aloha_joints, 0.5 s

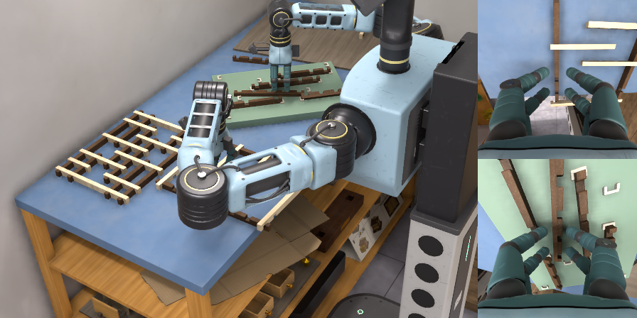R joints 67 54 -64 94 -104 97 -82, 505 -285 866, 1 0 -100, 48 -88 1, 26, tips 19 -21 131, 19 21 131, -19 21 131, -19 -21 131. L joints 92 69 -87 131 -89 88 -28, 383 212 922, 9 -6 -99, -1 -100 6, 24, tips 19 20 131, 19 -20 131, -19 -20 131, -19 20 131. Torso joints 626. Base. Camera -421 1205 1911, 48 -64 -60, -83 -56 -6
[1.608, 1.197, -1.510, 2.287, -1.552, 1.542, -0.487, 0.21, 0.019, 0.020, 0.131, 0.019, -0.020, 0.131, -0.019, -0.020, 0.131, -0.019, 0.020, 0.131, 1.162, 0.942, -1.114, 1.649, -1.807, 1.699, -1.431, 0.23, 0.019, -0.021, 0.131, 0.019, 0.021, 0.131, -0.019, 0.021, 0.131, -0.019, -0.021, 0.131, 0.626, 0.000, 0.000, 0.000]

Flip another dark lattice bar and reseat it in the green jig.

[1.608, 1.196, -1.510, 2.286, -1.552, 1.542, -0.488, 0.20, 0.019, 0.020, 0.131, 0.019, -0.020, 0.130, -0.019, -0.019, 0.131, -0.019, 0.019, 0.131, 1.142, 0.940, -1.120, 1.643, -1.815, 1.672, -1.428, 0.23, 0.019, -0.021, 0.131, 0.019, 0.021, 0.131, -0.019, 0.021, 0.131, -0.019, -0.021, 0.131, 0.626, 0.000, 0.000, 0.000]
